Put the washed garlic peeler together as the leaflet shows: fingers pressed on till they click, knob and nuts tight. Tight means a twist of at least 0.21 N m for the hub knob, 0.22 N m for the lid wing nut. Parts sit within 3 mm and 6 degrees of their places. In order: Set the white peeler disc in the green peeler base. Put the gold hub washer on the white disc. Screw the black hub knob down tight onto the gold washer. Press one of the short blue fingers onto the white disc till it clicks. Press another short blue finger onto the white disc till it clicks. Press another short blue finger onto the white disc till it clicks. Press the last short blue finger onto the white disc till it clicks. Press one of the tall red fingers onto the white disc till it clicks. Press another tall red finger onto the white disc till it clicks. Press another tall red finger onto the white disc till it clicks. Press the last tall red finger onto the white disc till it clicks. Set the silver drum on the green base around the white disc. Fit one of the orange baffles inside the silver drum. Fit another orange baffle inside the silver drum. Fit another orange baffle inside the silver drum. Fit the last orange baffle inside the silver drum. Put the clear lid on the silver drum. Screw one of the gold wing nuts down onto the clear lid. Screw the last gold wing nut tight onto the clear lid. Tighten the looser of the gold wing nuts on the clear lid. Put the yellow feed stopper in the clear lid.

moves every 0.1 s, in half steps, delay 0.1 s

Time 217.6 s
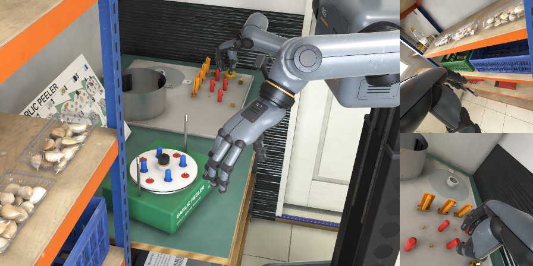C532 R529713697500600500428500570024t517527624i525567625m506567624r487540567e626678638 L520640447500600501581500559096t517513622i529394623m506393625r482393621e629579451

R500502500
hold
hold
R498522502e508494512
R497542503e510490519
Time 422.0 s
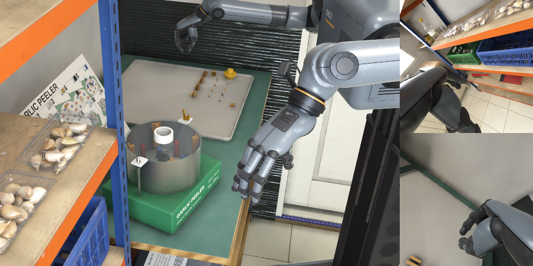C532 R493695701500600499405500530000t517534623i524558624m506544574r487540566e604655677 L533640441500600501577500564096t517513622i529394623m506393625r482393621e640579452

R569548587502524500500
R574548582500524500500
R577548577500524500500
R573548567502522500500
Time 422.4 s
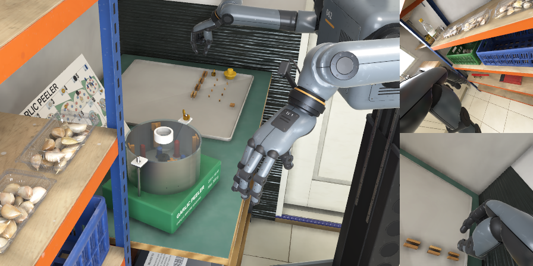C532 R508706721500600499412500548004t517532624i525561625m506544575r487540567e612657674 L533640440500600501577500564096t517513622i529394623m506393625r482393621e640579452

R551544546502516500500
R525538524500508500500
R508524510500504498500
R502510502
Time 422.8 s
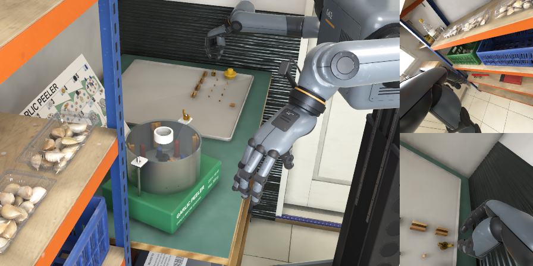C532 R520716732499600499419500559004t517532624i525561625m506544575r487540567e616659671 L533640441500600501577500564096t517513622i529394623m506393625r482393621e640579452

R500502498
hold
hold
hold
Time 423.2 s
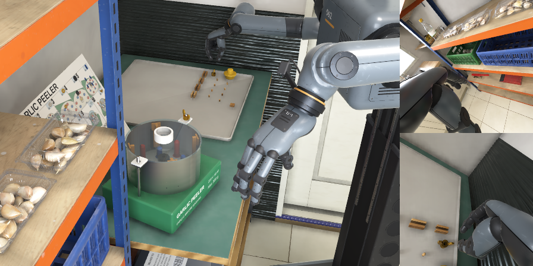C532 R520717732500600500419500559004t517532624i525561625m506544575r487540567e616660671 L533640440500600501577500564096t517513622i529394623m506393625r482393621e640579452

hold
hold
hold
R500500498
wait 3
R500520500
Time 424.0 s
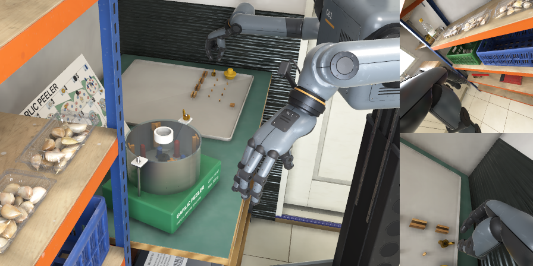C532 R520717732500600500419500559004t517532624i525561625m506544575r487540567e616660671 L533640440500600501577500564096t517513622i529394623m506393625r482393621e640579452

R500540502
R500546502
R500540502
R498534502
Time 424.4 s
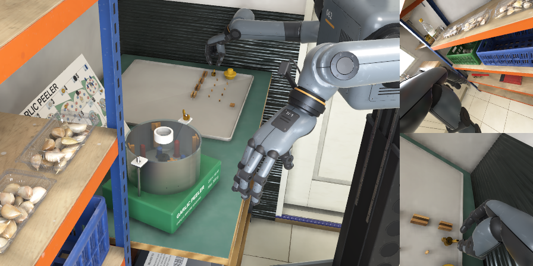C532 R520724732500600500419500559004t517532624i525561625m506544575r487540567e614662669 L533640440500600501577500564096t517513622i529394623m506393625r482393621e640579452

R500528500
R500516498
hold
hold
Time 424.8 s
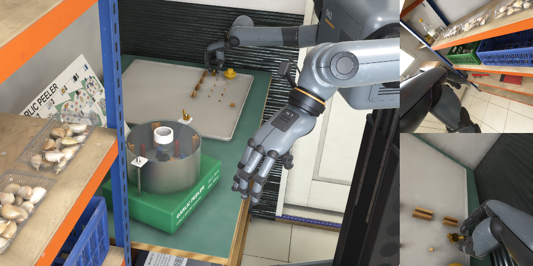C532 R520730732500600500419500559004t517532624i525561625m506544575r487540567e612664668 L533640440500600501577500564096t517513622i529394623m506393625r482393621e640579452

Rt500504500i500498500
Rt500506500i499496500
Ri499495500
Rt500505500i499495500
Rt500505500i499495500
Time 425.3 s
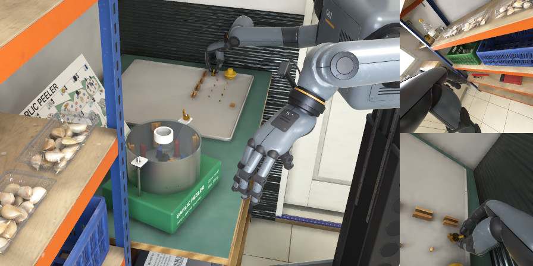C532 R520730732500600500419500559000t517537624i524556625m506544575r487540567e612664668 L533640440500600501577500564096t517513622i529394623m506393625r482393621e640579452

Rt500505500i499495500
Rt501505498i500495498m500500499r500500499
Rt502510496i499489495m500500497r500500497
R500498500t503515494i499485492
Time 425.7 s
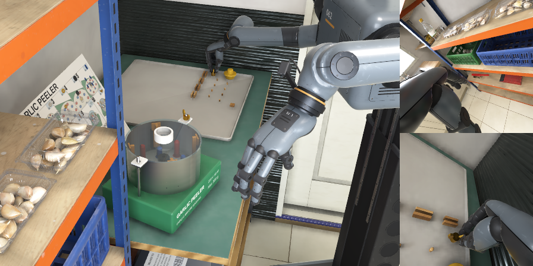C532 R520729732500600500419500559000t516539624i524554626m506544575r487540567e612664668 L533640440500600501577500564096t517513622i529394623m506393625r482393621e640579452

R500480500m500500497r500500497
R496464501t503515494i499485493m500500497r500500497
R475466503m500500497r500500497
R450478505m500500497r500500497
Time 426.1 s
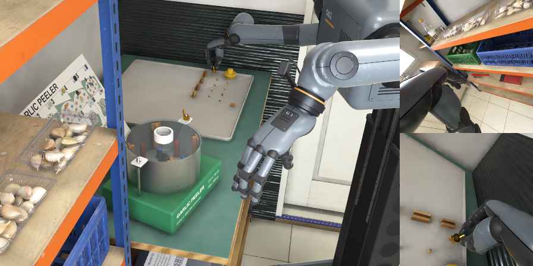C532 R519726732500600500419500559000t515541623i524553624m506544571r487540563e613663669 L533640441500600501577500564096t517513622i529394623m506393625r482393621e640579452

R433490508
R426498510t505513495m500500497r500501497
R424500510
R431502507m500500497r500501498
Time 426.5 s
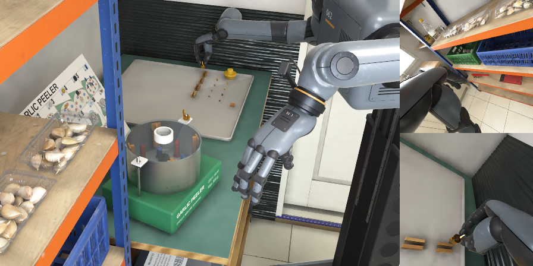C532 R506723734500600500419500559000t514542623i524553624m506544568r487540559e601663672 L533640441500600501577500564096t517513622i529394623m506393625r482393621e640579452

R452516504
R475530503
R491530502t506514495m500501498r500501499
R500520500
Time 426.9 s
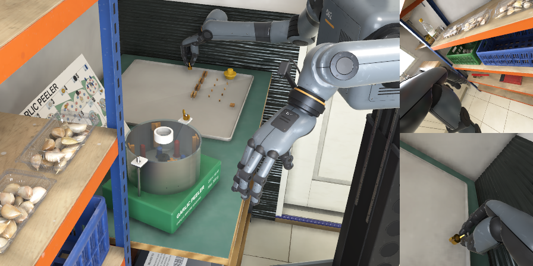C532 R495727735500600500419501559000t515541623i524553624m506544565r487542557e587663671 L533640440500600501577500564096t517513622i529394623m506393625r482393621e640579452

R502510500
R500506500
hold
R500500498
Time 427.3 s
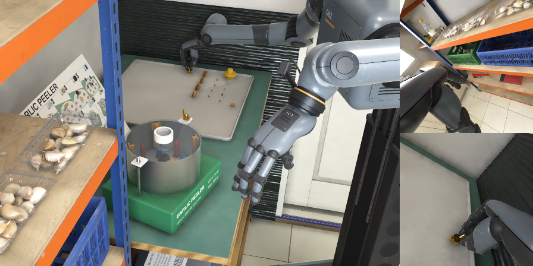C532 R495730735500600500419500559000t515541623i524553624m506545563r486542557e587664671 L533640440500600501577500564096t517513622i529394623m506393625r482393621e640579452

hold
hold
Rt504511496i499488495
Rt502504499i500496499
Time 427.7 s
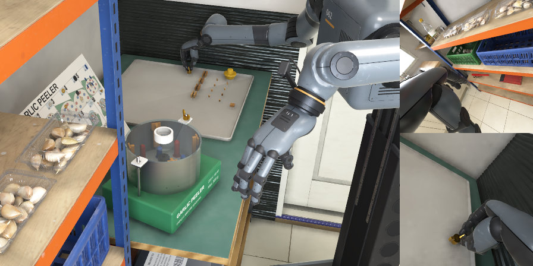C532 R495730735500600500419500559000t515541623i524553624m506545563r486542557e587664671 L533640441500600501577500564096t517513622i529394623m506393625r482393621e640579452

Rt500499500i500501500
Rt500499500
Rt500498500i500501500
Rt500498500i500502500
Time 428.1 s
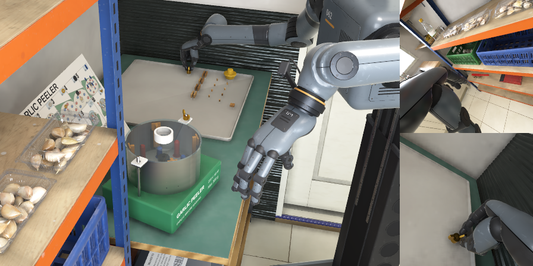C532 R495730735500600500419500559000t515539623i524555625m506545563r486542557e587664671 L533640440500600501577500564096t517513622i529394623m506393625r482393621e640579452

Rt501494500i501506500m500500502r500499502
Rt502493500i501506500m500499506r500499505
Rm500500506r500499505
Rm500500506r500499506
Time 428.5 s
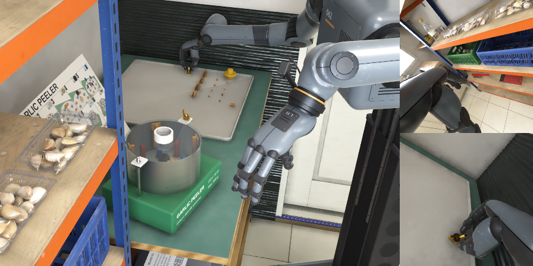C532 R495730735500600500419500559004t516532623i525561625m506544568r487541561e587664671 L533640440500600501577500564096t517513622i529394623m506393625r482393621e640579452

R500496500m500500505r500499505
R500476500m500499505
R500456500r500500502
R502450500
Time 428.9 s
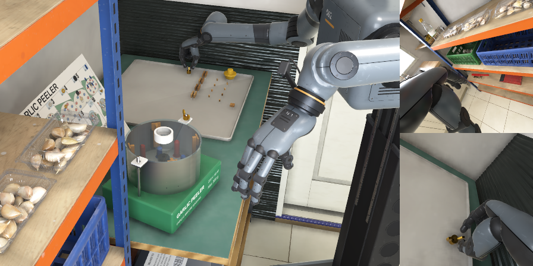C532 R495726735500600500419500559005t516531623i525562625m506544574r487540566e588664671 L533640441500600501577500564096t517513622i529394623m506393625r482393621e640579452

R502454500r500500501
R500472500
Re505492507
hold
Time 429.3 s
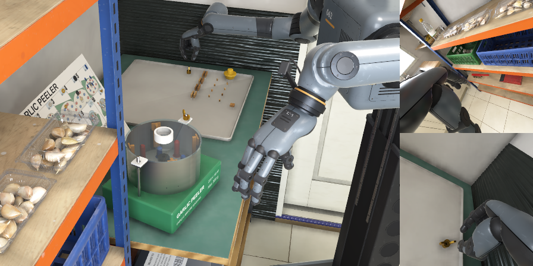C532 R495718735500600500419500559005t516531623i525562625m506543575r487540567e591661673 L533640440500600501577500564096t517513622i529394623m506393625r482393621e640579452

hold
Ri500501500
Rt500495502i501507502m500500505
Rt500482503i502521503m500503521
Rt500468501i503533501m500524541
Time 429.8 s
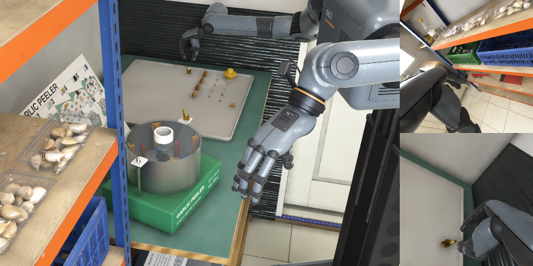C532 R495718735500600500419500559011t516528624i525567626m506543578r487540567e591661674 L533640440500600501577500564096t517513622i529394623m506393625r482393621e640579452

Rt500464497i503532497m500555542
Rt501473496i502522495m500552525
Rm500537507
Rm500517500
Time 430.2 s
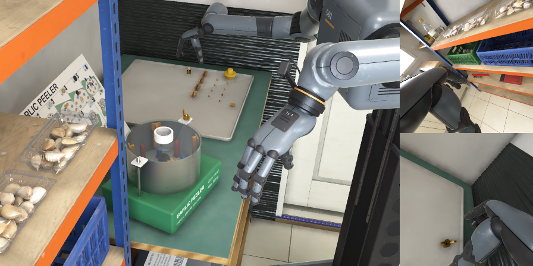C532 R495718735500600500419500559095t517488622i529601625m506599625r487540567e591661674 L533640441500600501577500564096t517513622i529394623m506393625r482393621e640579452

hold
R500498500500496500500t500502501i500499500m500498499
R499494496500484500500t500508502i499494500m500490500
R499490494500470500500t500511502i499491500m500489500
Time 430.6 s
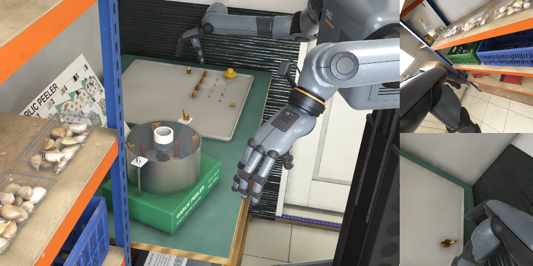C532 R495718735500600500418500557096t517488622i528599626m506604625r487540567e591661674 L533640440500600501577500564096t517513622i529394623m506393625r482393621e640579452

R500486490500456500500t499513501i499493499m500488500
R499484487500446500500i499493499m500489500
R497482485500442500500i499491500m500488500
R497486485500444500500t500505499i499490500m500488500
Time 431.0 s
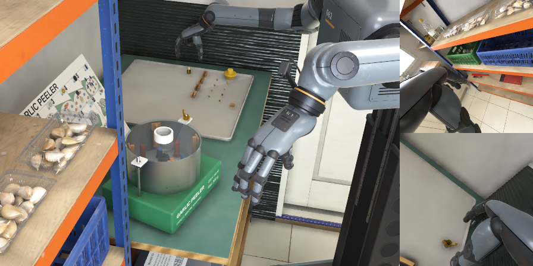C532 R495715732500600501403500525069t517503624i527588625m506588625r487540567e592655678 L533640440500600501577500564096t517513622i529394623m506393625r482393621e640579452

R498500489500462502500t500509500i499490500m500488500
R499514496498480502500t500510500i499490500m500488500
R500516498498492500500t500509500i499489500m500494500
R500508500t500509500i499493500m500494500
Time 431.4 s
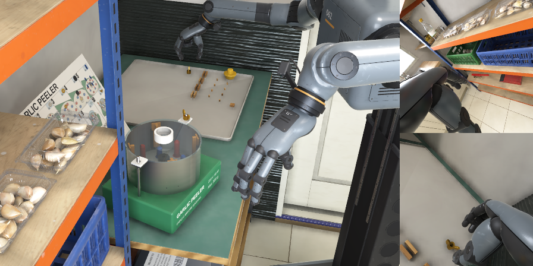C532 R494716730499600500400499500045t517512624i526575625m506573625r487540567e588653680 L533640440500600501577500564096t517513622i529394623m506393625r482393621e640579452

Rt500510500i500496500
Rt500502499i500497499m500497499
Rt501512498i499492498m500493498r500500498
Rt500504500i500500499m500500499r500500501
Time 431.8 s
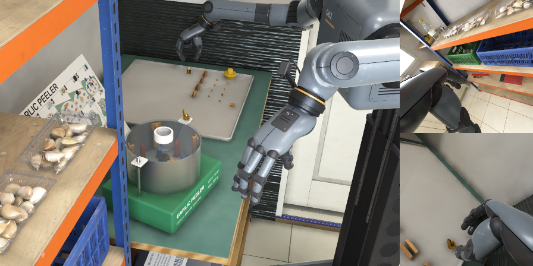C532 R494717730500600500400500500031t517520624i525568625m506568624r487540567e588653679 L533640440500600501577500564096t517513622i529394623m506393625r482393621e640579452

R500504500t500507499i500498500m500498500r500500499
R500520500500498500500t500498501i500504501m500503501r500500501
R502536500t500499501
R502546500500498498500
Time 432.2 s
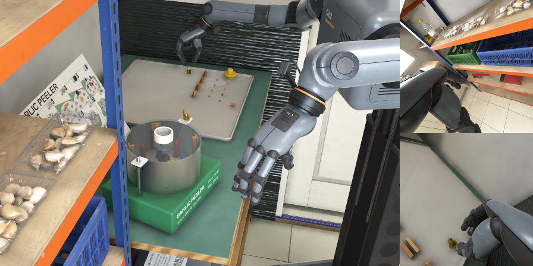C532 R494721730500600500400500499026t517525624i525568625m506568624r487540567e586654678 L533640440500600501577500564096t517513622i529394623m506393625r482393621e640579452

R500548500
R500542500
R500534500
R500518500t500500499
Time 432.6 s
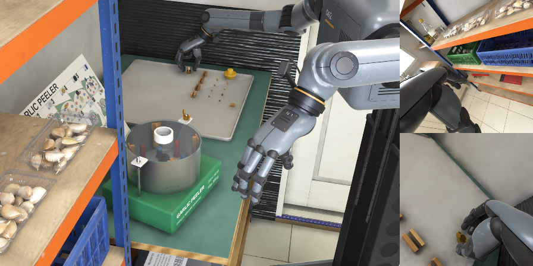C532 R494730731500600500400500498027t517525624i525569625m506568624r487540567e581656676 L533640441500600501577500564096t517513622i529394623m506393625r482393621e640579452

hold
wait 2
Rt500502500i500497500m500498500
Rt500504500i500495500m500495500
Ri499495500
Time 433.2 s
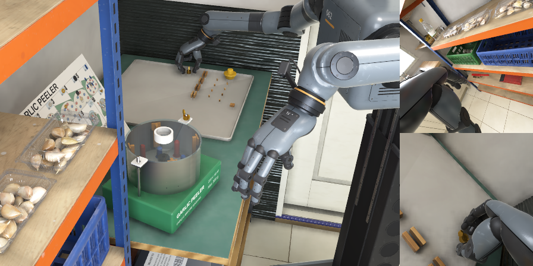C532 R494731730500600500400500498025t517526623i525567625m506567624r487540567e581657676 L533640440500600501577500564096t517513622i529394623m506393625r482393621e640579452

Rt500503500i499494500m500495500
Rt500503500i499494500m500495500
Rt500503500i499494500m500495500
Rt500503500i499494499m500495500
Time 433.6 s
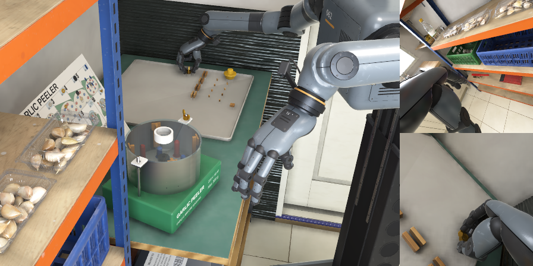C532 R494731730500600500400500498013t517530623i525560625m506561625r487540567e581657676 L533640440500600501577500564096t517513622i529394623m506393625r482393621e640579452

Rt500503500m500495500
Rt500501500i500498500m500499500
Rt501510497i500495498m500496497r500500498
Rt502520493i499490496m500492495r500500497
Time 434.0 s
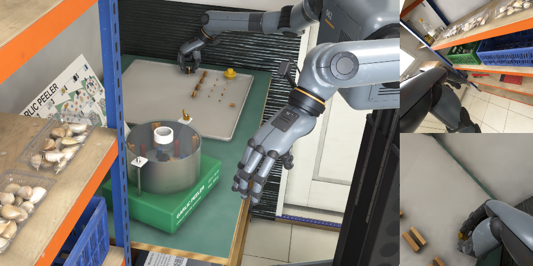C532 R494731730500600500400500498011t517530624i524557625m506558625r487540567e581657676 L533640440500600501577500564096t517513622i529394623m506393625r482393621e640579452

Rt503526490i499487495m500489494r500500497
R500498500t503524491r500500497
R500484500m500488494r500500497
R500470500r500500497
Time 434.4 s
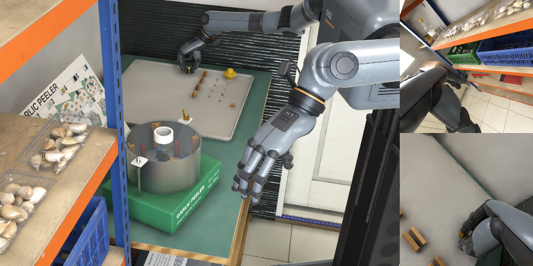C532 R494731730500600500400500498006t517534623i524555624m506557624r487540563e581657676 L533640441500600501577500564096t517513622i529394623m506393625r482393621e640579452

R500464500t501522491m500487494r500500497
R500468500
R500480500r500501497
hold
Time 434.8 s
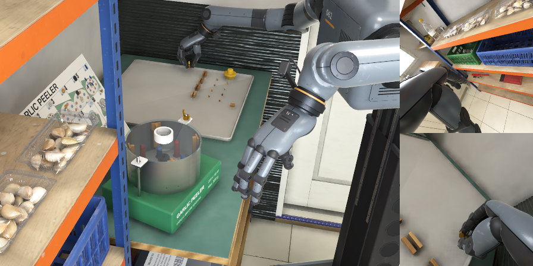C532 R494724730500600500400500499005t518535623i524554624m506558624r487540560e584655678 L533640440500600501577500564096t517513622i529394623m506393625r482393621e640579452

hold
Rr500501499
R499498496
R495492474500496500500
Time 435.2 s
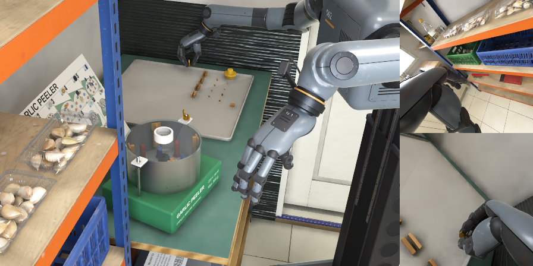C532 R494723730500600500400500498004t518535622i524554624m506558624r487542557e585655678 L533640441500600501577500564096t517513622i529394623m506393625r482393621e640579452

R493482449500494500500
R491472420500490500500
R490464399500488500500
R487462391500486500500
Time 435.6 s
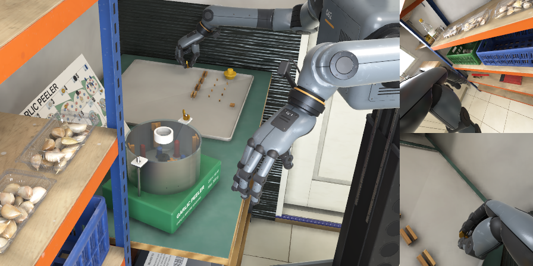C532 R493719717500600501400500493005t518535622i524554624m506558625r487542557e591656678 L533640441500600500577500564096t517513622i529394623m506393625r482393621e640579452

R486462388498486500500t500521492m500486493r500501499
R484462388498486500500
R484464386498486500500
R486464386498486500500
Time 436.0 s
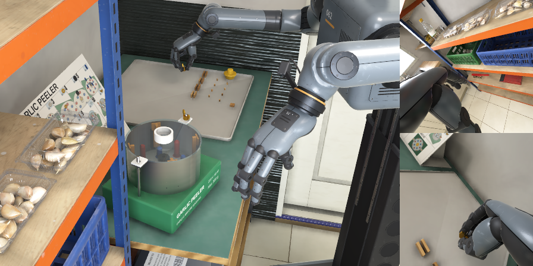C532 R489710692500600501402501482005t517535623i524554624m506558625r486543556e599656677 L533640440500600500577500564096t517513622i529394623m506393625r482393621e640579452

R486462388498486502500
R486462388500486502500
R484464386500486500500
R484466388498486500500
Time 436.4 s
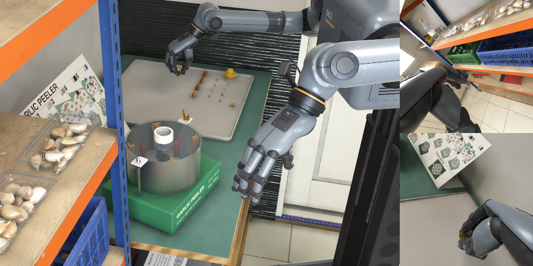C532 R486702667500600501404500472005t517534623i524554624m506558625r486543556e599657677 L533640440500600500577500564096t517513622i529394623m506393625r482393621e640579452

R486466388498486500500
R486466386500486500500
R484466386500484500500
R484468386498484500500
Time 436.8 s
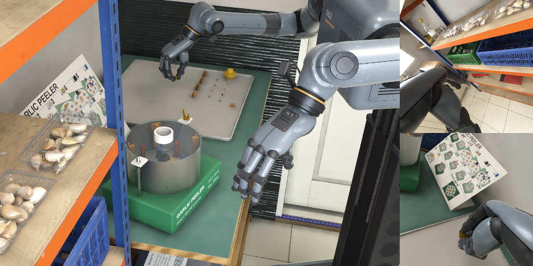C532 R483695642500600501408500462005t517534623i524554624m506558625r486543556e592658676 L533640441500600500577500564096t517513622i529394623m506393625r482393621e640579452

R486470386498486500500
R486470386500486500500
R484470386500486500500i499491496m500485492
R484472386498486502500
